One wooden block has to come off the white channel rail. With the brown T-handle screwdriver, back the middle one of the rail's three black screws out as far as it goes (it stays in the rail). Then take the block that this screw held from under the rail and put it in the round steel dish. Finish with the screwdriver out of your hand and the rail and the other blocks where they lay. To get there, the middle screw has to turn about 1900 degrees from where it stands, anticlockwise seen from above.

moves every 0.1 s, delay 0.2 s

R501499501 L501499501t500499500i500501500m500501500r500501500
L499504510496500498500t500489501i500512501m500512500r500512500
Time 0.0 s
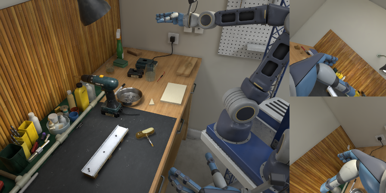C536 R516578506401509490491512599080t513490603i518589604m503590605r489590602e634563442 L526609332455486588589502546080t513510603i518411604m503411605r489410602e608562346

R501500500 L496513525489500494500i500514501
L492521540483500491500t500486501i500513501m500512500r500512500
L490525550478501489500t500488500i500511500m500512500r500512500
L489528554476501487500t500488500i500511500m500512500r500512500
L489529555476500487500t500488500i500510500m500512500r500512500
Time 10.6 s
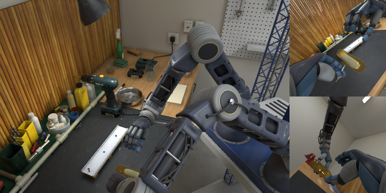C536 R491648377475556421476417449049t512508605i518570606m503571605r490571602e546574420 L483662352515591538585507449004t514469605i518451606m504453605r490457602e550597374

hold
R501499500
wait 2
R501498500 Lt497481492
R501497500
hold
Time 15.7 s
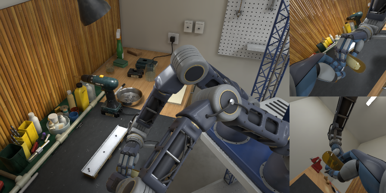C536 R485659359482554418484416448010t513524604i518551605m503545605r490546602e535586411 L483662353516591538585506448004t513469604i517452605m503453605r490456602e550597374

Lt498491497i500507498m500503499r500501500
Lt499500500i500501500m500501500r500501500
Lt500502500i500498500m500498500r500498500
Lt500504500i500496500m500496500r500496500
L501500500t500509499i500491499m500491499r500486500
Lt499509500i500491500m500491500r500487500
Lt500506500i501495500r500491499
Ri499492498m501499500r500498499 Lt500502500r500496500
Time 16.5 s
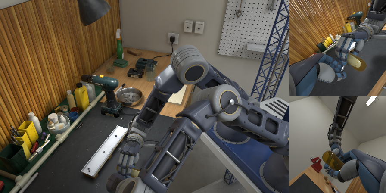C536 R485659359482554418484416448009t513525604i518550604m503544604r490546602e535586411 L483662352516591538585506448013t513474605i517447605m503449605r490452603e550597374

hold
Lr500499500
hold
hold
Ri499490497r500499500 L497490490t500495500i500505500m500504500r500505500
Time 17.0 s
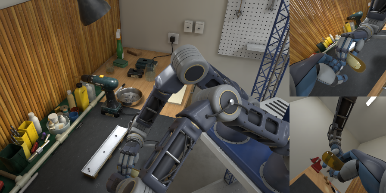C536 R485659359482554418485416448009t512525603i518551605m504544605r490545601e535586411 L483662353516591538585506448024t513479604i518442605m503442605r490442602e550597374

R502498502 L492484480
R504490512502502498500 L487492478501501503500i500505500m500505500r500505500
R503482524506505494500 L483504485501502507500t500496500i500505500m500505500r500505500
R494479528514514484500 L482509503502502511500t500497500i500505500m500505500r500505500e493513494
R484481526521525475500 L483509521503503514500t500496500i500505500m500505500r500505500e496506508
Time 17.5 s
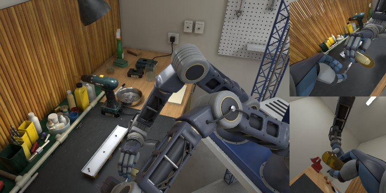C536 R485658361481555419483417447009t512525603i517550605m504544605r490545602e537584412 L479659346515591538585508448016t513475604i518446605m503446605r490446602e549600368

R478485525521532472500 L485508531503504516500t500496500i500505500m500505500r500505500e498502514
R475490526518537472500 L485507534503504516500t500496500i500505500m500505500r500505500
R474495527514541475500 L486507535503504516500t499496500i500506500m500505500r500505500
R475499529511543478500 L486507534503504516500t499496500m500505500r500504500
R475504531508545482500 L486507533503504515500t500496500
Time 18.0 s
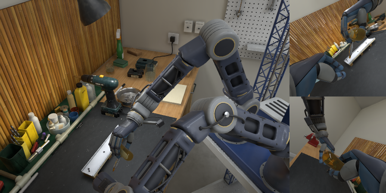C536 R475650378482586453423458452009t512525603i517550605m504544605r490545602e562565418 L468664358493590543575533443002t513469604i518454606m503454605r489454602e547603371

R475508532506547485500 L486507534503504515500t500496500e495509512
R478512533503549488500 L486507534503503516500t501497499i500503499
R479514534502549491500e490518455 L486508533503503515500t501490496i499507497m500503498
R480515534501549495500e484525455 L485510533502503514500
R481518535501548498500 L485511532502503513500t501496499i500503499m500501500
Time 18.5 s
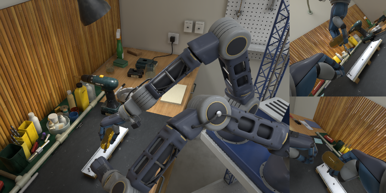C536 R463654395481595476403486521009t512525603i517551605m504544605r490545602e563566411 L460668375473583549560554441000t512466605i518457606m503458605r489458602e545606376

R487524527501538500500 L485516530502503509500i500503499
R492529518500526500500 L485519526501502506500m500501500
R496528509500514500500 L487521522
R498522503 L489518517
R500512500 L494510509
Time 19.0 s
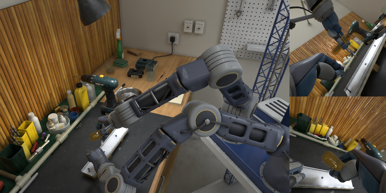C536 R455666411475597493442491581009t512525603i517551605m504544605r490545602e553580393 L451675391460575553545566441000t512465604i518458606m503459605r489458602e541616380

L499503503t500497499
Rt503514496r500498499 L501499500
Li500503499
hold
R502499500498499498500t502512497i500491497m499500500r500499500
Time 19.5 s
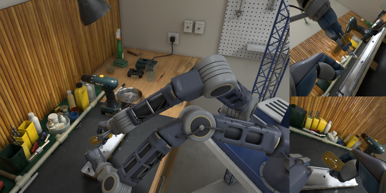C536 R454672411475597494446491583009t512525603i517551605m504544605r490545602e550585389 L448681396460574553545567441000t512465604i518458605m503459605r489458602e540621381

R502500500496498496500i501492497
R501499501494498495500t501511497 Lt501496499i499503499
R501499500494498495500t501510497
R501499500494498495500
R501499500494498496500i499493498m501500500
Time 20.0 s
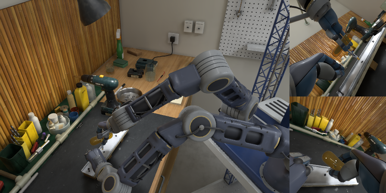C536 R455673411480597489444498583009t513525604i518550605m503544605r489544602e548582395 L448681395460574553545567441000t512465604i518458606m503459605r489458602e540621381

Lt501497499
R502498500499500499500m501498499
Rt501509498
hold
hold
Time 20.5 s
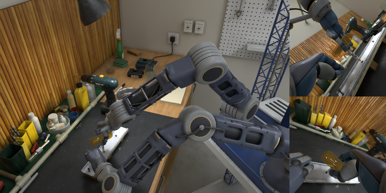C536 R455673411486597481442507581009t513525604i518551605m504544605r489544602e546580402 L448681395460574553545567441000t512465604i518457606m503459605r489458602e540621381

hold
hold
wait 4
R501500500 L501505501
L502512501
R501501500 L502514500
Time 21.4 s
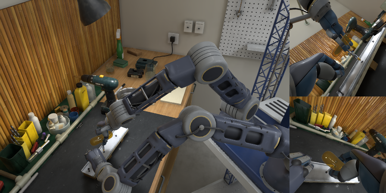C536 R455673411486597481442507581009t513525604i518550605m504544605r489544602e546580402 L448681396460574553545567441000t512465604i518458606m503459605r489458602e540621381

R501502500 L501511500e498511503
R501503500 L501508501e497510502
R501503500 L501507501
R501503500 L501505500
R501502500 L501505500t501496498i500504498
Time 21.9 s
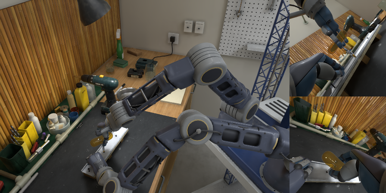C536 R455675411486597481442507581009t513525604i518550605m504544605r489544602e546581401 L448687396460574553545567441000t512465604i518458606m503459605r489458602e538626381

R501503500502500499500 L501505501t501492496i499507497m501503498
R501502500504500498500 L501505501t501492496i499508497
R500502500505500498500 Lt501494497
R500504501505501498500 Lt500498499i500506498m500502499
R501506501506501498500 Lt500503501i500503499m500501500
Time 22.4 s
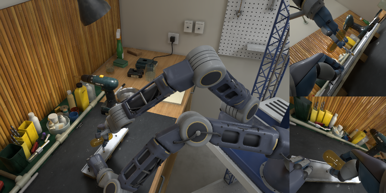C536 R455676411488598485442505582005t513528603i518549604m504542604r489544601e545582400 L448689396459574553545567441000t512460602i518456606m504459605r489458602e538627381

R501507501506501499500
R501507500505500499500i500494499m500499500 Lt500501500i499504499
R501509501504500499500m500499500 Lt500497498i499507497m500503498
R502511501t500504499 Lt500495497
R503514501t499502500i500499500 Lt500499499i499505498m500502499
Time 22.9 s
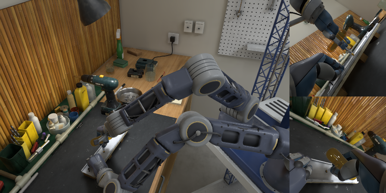C536 R455679412490599495443499582000t514531602i518546604m504541604r490543601e543586395 L448689396459574553545567441000t512461602i519456606m504458606r489458602e538627381

R502512501t500505499i499496499 Lt500503501i499501500m500501500
R501507500t500507498i499495498m500499500 Lt500501500i499503499
R501504500t501508498i499494498 Lt501497499i498507498m500503499
R501504501 Lt501495498i498508497m500503498
hold
